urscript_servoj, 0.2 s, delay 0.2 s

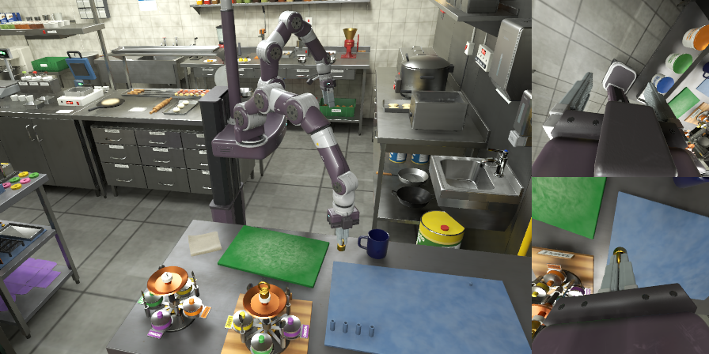R joints 38 54 24 65 0 36 29, 444 -483 209, 1 0 -100, 92 40 1, 6. L joints 46 -1 36 107 20 36 -42, 319 387 393, 18 -11 -98, 32 -93 16, 94. Torso joints 982. Base. Camera 465 -1511 1041, -23 84 -50, 97 23 -5
servoj([0.6554, 0.9380, 0.4216, 1.1385, 0.0049, 0.6324, 0.4999]) # right
rq_move(240) # right
servoj([0.8000, -0.0144, 0.6228, 1.8745, 0.3566, 0.6344, -0.7399]) # left
rq_move(0) # left
set_torso([0.982])
set_base([0.000, 0.000, 0.0000])

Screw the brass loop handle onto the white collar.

servoj([0.6555, 0.9388, 0.4208, 1.1373, 0.0049, 0.6337, 0.4997]) # right
rq_move(255) # right
servoj([0.7987, -0.0155, 0.6228, 1.8757, 0.3561, 0.6333, -0.7384]) # left
set_base([-0.016, -0.001, -0.0002])
